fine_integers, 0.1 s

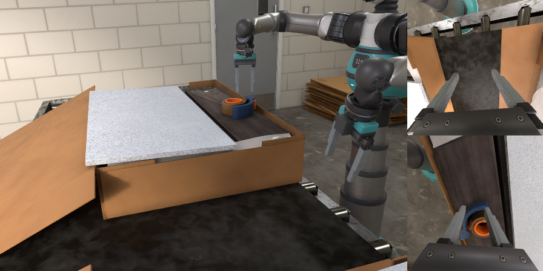R 347 -310 318, 0 0 -100, 94 -34 0, 45. L 370 322 283, 0 -30 -95, 0 95 -30, 80. Camera 866 943 647, -25 -90 -36, -96 28 -4
34661,-30979,31798,-25675,-18059,22,4500,36990,32166,28268,-27,-31022,4793,8000

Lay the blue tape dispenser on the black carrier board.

33951,-32124,30924,-27090,-15857,18,4000,36981,32146,28241,-25,-31020,4790,8000
